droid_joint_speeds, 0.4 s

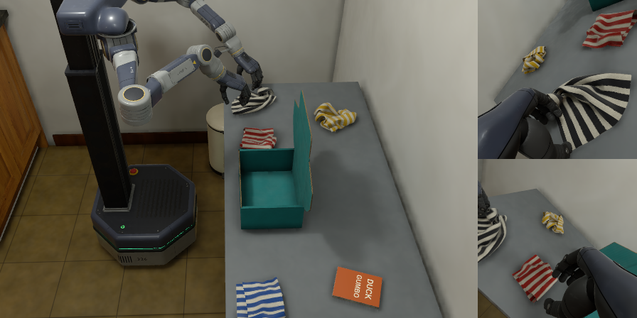R joints 69 84 -91 120 59 -64 45, 453 -215 1002, 0 0 -100, 98 20 0, 35, tips 15 22 124, 21 71 125, 4 71 125, -13 72 122, -27 74 110. L joints 46 64 -104 93 46 -42 26, 513 94 850, 3 -2 -100, -82 57 -3, 43, tips 15 -18 124, 21 -75 126, 4 -76 125, -12 -77 122, -28 -79 110. Torso joints 610. Base. Camera 448 -1612 2044, 1 72 -69, 100 -2 0

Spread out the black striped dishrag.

[0.00, 0.00, 0.00, 0.00, 0.00, 0.00, 0.00, 0.64, 0.000, 0.000, 0.000, 0.000, 0.000, 0.000, 0.000, 0.000, 0.000, 0.000, 0.000, 0.000, 0.000, 0.000, 0.000, -0.01, 0.01, -0.02, -0.02, 0.01, 0.03, 0.00, 0.55, 0.000, 0.000, 0.000, 0.000, 0.000, 0.000, 0.000, 0.000, 0.000, 0.000, 0.000, 0.000, 0.000, 0.000, 0.000, 0.000, 0.000, 0.000, 0.000]
